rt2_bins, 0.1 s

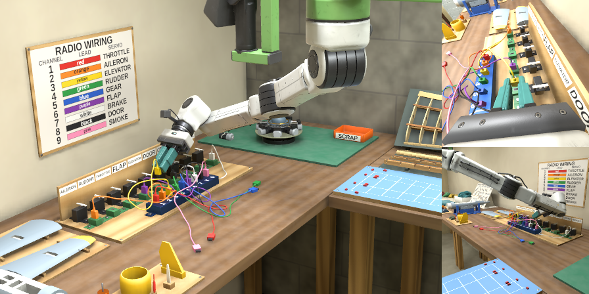R 925 -19 84, -5 81 -58, 100 6 0, 17. Base. Camera -406 1360 756, 59 -74 -31, -79 -61 -3

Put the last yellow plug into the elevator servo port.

0 128 128 128 129 128 128 255 128 128 128
